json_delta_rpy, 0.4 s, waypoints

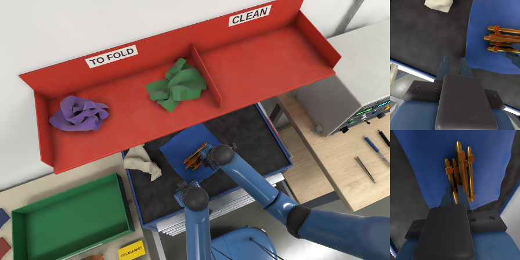R 543 13 29, 34 13 -93, 87 32 37, 16. L 450 145 46, 40 11 -91, 27 -96 1, 26. Base. Camera 238 157 991, 42 -14 -90, -37 -93 -2

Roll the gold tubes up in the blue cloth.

{"right": {"position": {"x": -0.2, "y": 0.0, "z": -7.5}, "rotation": {"roll": 0.2, "pitch": -0.7, "yaw": -0.1}}, "left": {"position": {"x": 0.1, "y": -0.1, "z": -0.1}, "rotation": {"roll": 0.1, "pitch": 0.8, "yaw": 0.0}}}
